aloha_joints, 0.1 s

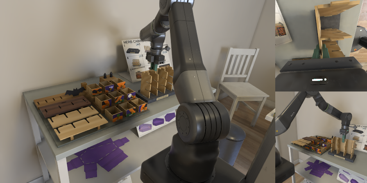R joints 25 50 62 0 68 66, 594 -316 138, 1 0 -100, -100 1 -1, 9. Torso joints 469. Base. Camera -162 448 547, 68 -58 -45, -62 -78 7
[0.431, 0.875, 1.077, 0.008, 1.181, 1.144, 0.08, 0.469, 0.000, 0.000, 0.000]

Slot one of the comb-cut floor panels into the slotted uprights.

[0.432, 0.876, 1.073, 0.008, 1.186, 1.143, 0.20, 0.469, 0.000, 0.000, 0.000]
